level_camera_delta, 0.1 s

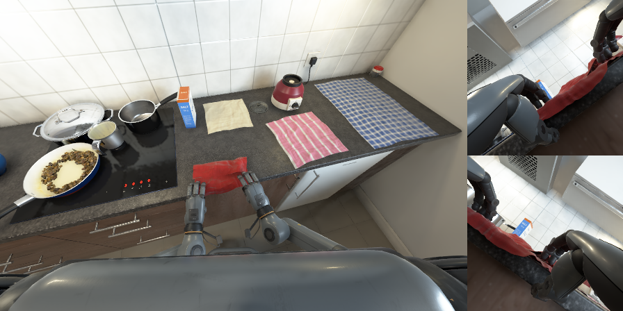R 41 624 291, -34 57 75, -22 -82 52, 48, tips 17 15 124, 26 79 125, 6 80 124, -16 80 121. L -131 626 253, -5 57 82, 3 82 -57, 49, tips 17 -14 124, 26 -79 125, 6 -80 124, -15 -80 121. Base. Head -2 55. Camera 1521, 0 82 57, 100 0 0

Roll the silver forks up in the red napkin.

R500500501500500500499t500500500i500500500m500500500r500500500 L500500501500500500499t501500500i500500500m500500500r500500500 B500500500
